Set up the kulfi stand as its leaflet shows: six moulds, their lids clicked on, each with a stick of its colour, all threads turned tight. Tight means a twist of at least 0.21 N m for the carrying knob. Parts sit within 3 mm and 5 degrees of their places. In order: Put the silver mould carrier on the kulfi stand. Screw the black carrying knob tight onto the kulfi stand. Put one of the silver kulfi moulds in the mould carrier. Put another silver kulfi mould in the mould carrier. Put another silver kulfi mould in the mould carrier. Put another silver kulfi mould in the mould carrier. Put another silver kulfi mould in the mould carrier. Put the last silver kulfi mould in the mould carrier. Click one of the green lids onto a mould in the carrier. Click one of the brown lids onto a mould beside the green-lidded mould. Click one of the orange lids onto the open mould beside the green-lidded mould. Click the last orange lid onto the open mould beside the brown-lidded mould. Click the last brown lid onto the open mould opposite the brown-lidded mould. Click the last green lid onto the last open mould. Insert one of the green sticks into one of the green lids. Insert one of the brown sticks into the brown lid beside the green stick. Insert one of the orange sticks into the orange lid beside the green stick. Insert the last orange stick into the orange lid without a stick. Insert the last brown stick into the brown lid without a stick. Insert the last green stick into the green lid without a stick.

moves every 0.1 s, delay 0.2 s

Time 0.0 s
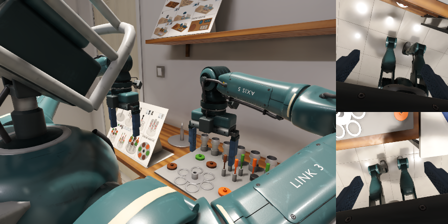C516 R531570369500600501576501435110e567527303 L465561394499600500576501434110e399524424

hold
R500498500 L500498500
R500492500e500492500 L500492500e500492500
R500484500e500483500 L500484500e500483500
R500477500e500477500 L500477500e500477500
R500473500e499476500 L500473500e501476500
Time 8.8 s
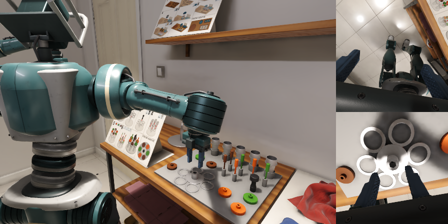C516 R528610424500600500569500427046e522534352 L368536475499600500600501492110e297499460

R500525499e503507504
R500522500
R500518500
R500510500
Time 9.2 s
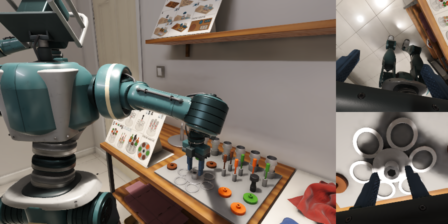C516 R529620424500600501569500427046e524535354 L368536475499600500600501492110e297499460

R500504500
hold
hold
R500499500500500500460
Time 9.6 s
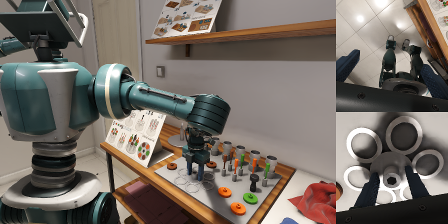C516 R529625424501600501569500427046e525536356 L368536475499600500600501492110e297499460

R500499500500500500460
R500500500500500500460
R500500500500500500467
hold
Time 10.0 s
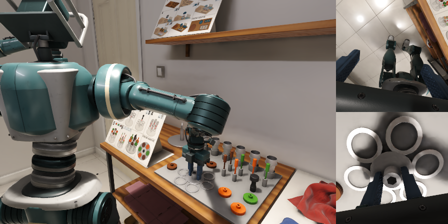C516 R529625424501600501569500427029e525536356 L368536475499600500600501492110e297499460

hold
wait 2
R500488503
R500476508e498499496
R500469520e504502506
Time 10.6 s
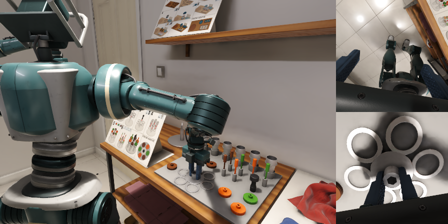C516 R529625424500600501569500427025e525536356 L368536475499600500600501492110e297499460

R499467533
R500470543
R500475547
R499478550500499500500e520501547
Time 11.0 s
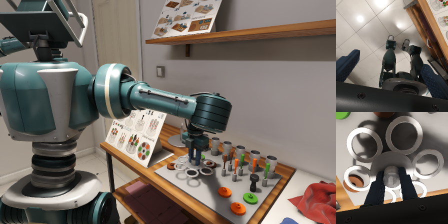C516 R529612434501600501569500427025e527536359 L368536475499600500600501492110e297499460

R499480551e518498549
R500482551e514494552
R500484551e510493551
R500483552
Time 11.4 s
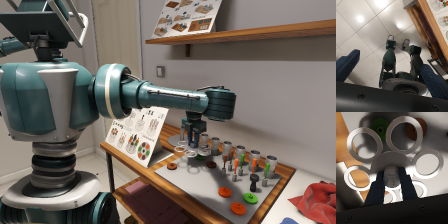C516 R529603455500600500569500428025e537535378 L368537475499600500600501492110e297499460

R500485551
R499485552500499500500
R499485552
R500487550
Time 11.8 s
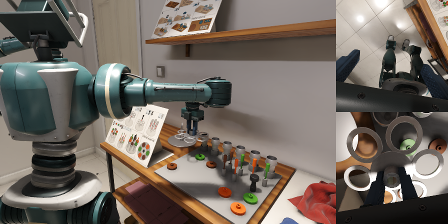C516 R530596476500600500569500428025e541531400 L368536475499600500600501492110e297499460

R500489547
R500493537
R500497525501499499500
R500500511
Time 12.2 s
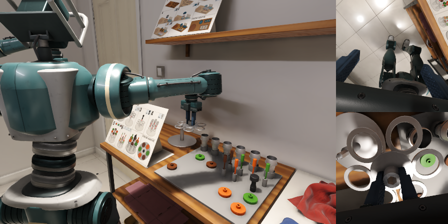C516 R531591497500600500570500428025e538526421 L368536475499600500600501492110e297499460

R500499503
hold
hold
R495500510500505500500
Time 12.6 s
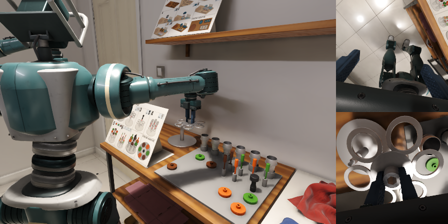C516 R531590501501600501570500429025e537526427 L368536475499600500600501492110e297499460

R489500520499509500500
R484500527499511500500e486496530
R484500528500512500500e485496529
R484500528501512500500e484497528
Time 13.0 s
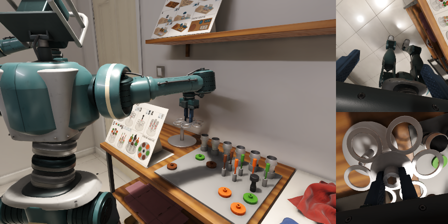C516 R528591507500600500564499423025e535525432 L368536475499600500600501492110e297499460

R485501526501511500500
R489506520500508500500
R493512512500505500500
R497516505
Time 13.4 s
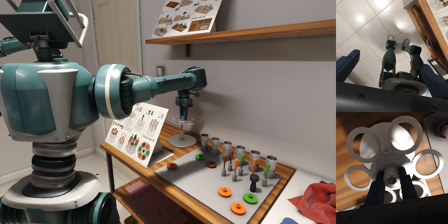C516 R522591519500600500551500414025e529524444 L368536475499600500600501492110e297499460

R500516501
R500513500
R500511500
R500510499
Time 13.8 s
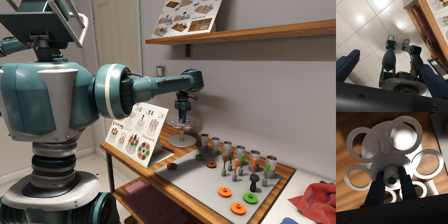C516 R521598521500600500548500412025e526527448 L368536475499600500600501492110e297499460

R500510499
R500516499
R500522499
R500526499
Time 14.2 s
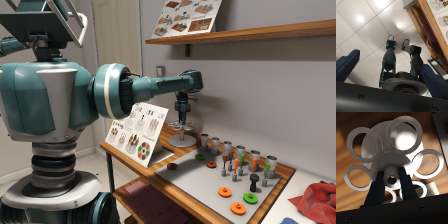C516 R521599521500600501548500412025e526528448 L368536474499600500600501492110e297499460

R501528499
R501527498
hold
hold
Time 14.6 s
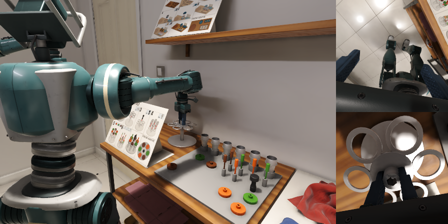C516 R521600521500600501548501412025e525529449 L367536474500600500600500492110e297499460

R501519499
R501511499
R500503499
R500496499
R500494499
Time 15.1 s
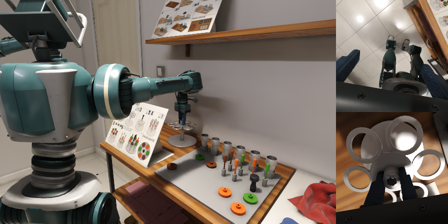C516 R521600521500600500548500412025e526529448 L368537474499600500600501492110e297499460

hold
hold
hold
hold
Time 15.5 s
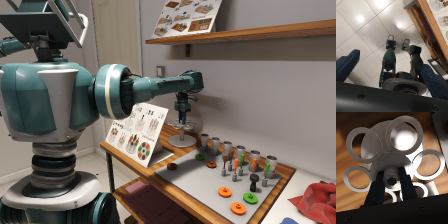C516 R521599521500600500548500412025e526528448 L368536475499600500600501492110e297499460

R500500500501500499500
R500501500502500498500
R500502500
R499503500
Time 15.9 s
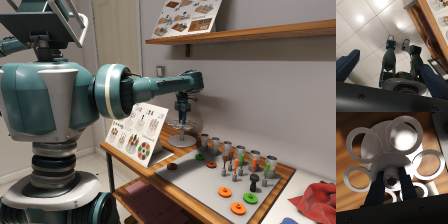C516 R521599521500600500548500412025e526528447 L368536475499600500600501492110e297499460

R500504500
R500505500
R500505500
hold
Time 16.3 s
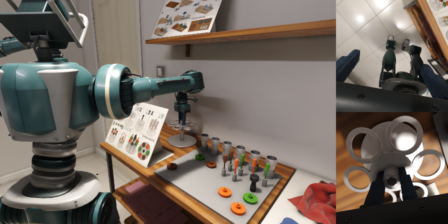C516 R521600521502600502548501412025e527528447 L368536475499600500600501492110e297499460

hold
hold
R500504500
R500508500
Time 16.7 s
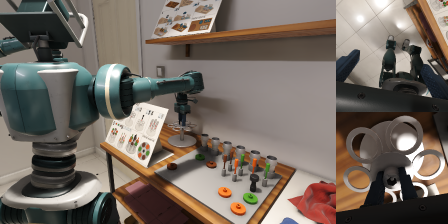C516 R521601521502600501548500412025e526529447 L368536475499600500600501492110e297499460

R500510500
R500509501
R500509500
R500507500
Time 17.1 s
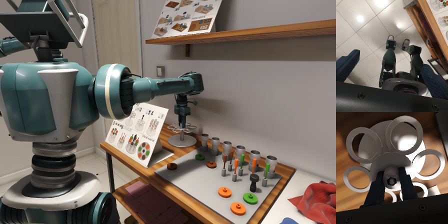C516 R521605521502600502548501412025e526530447 L368536475499600500600501492110e297499460

R500504500
hold
hold
hold
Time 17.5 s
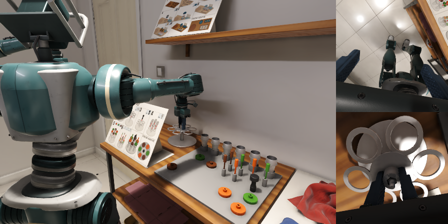C516 R521607521502600502548501412025e526531448 L368536475499600500600501492110e297499460

R500500500
R500501500500500500517
hold
R500501500
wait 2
